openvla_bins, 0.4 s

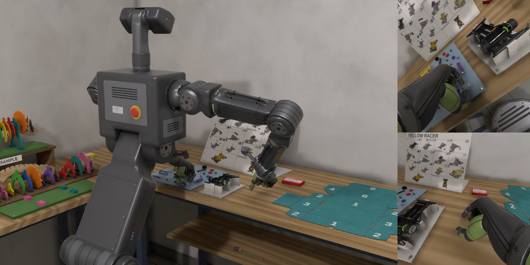R 224 209 1805, -34 67 66, 68 -30 67, 17, tips 15 24 124, 15 69 125, 6 44 75, -10 40 66, -22 39 60. L -55 223 1928, 0 97 23, -68 17 -71, 6, tips 18 -32 106, 18 -61 108, 6 -43 68, -10 -40 60, -21 -40 54. Base. Camera 664, 0 -97 -23

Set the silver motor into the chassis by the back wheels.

128 128 128 128 128 128 45 128 128 128 128 128 128 128 128 128 128 128 128 128 128 128 142 111 118 128 126 128 0 128 128 128 128 128 128 128 128 127 128 128 127 127 128 126 128 128 128
